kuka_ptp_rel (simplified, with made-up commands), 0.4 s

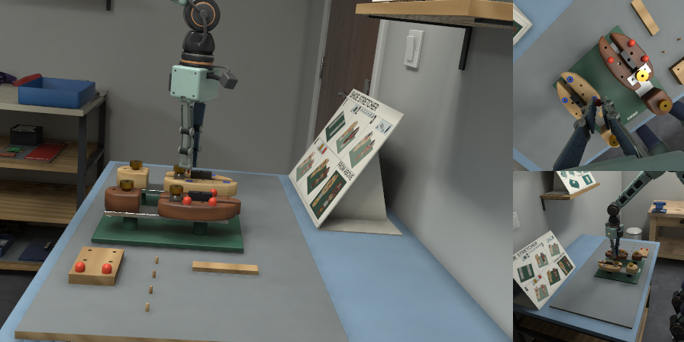R joints -28 39 -15 98 13 45 31, 523 142 941, 0 -1 -100, -42 -91 1, 13. Torso joints 413. Base. Camera 546 -1031 1229, 9 96 -25, 99 -7 10

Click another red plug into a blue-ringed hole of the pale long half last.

PTP_REL {A1 -0.21, A2 1.61, A3 0.39, A4 -0.72, A5 0.32, A6 -0.91, A7 0.40}
GRIP(0.0)
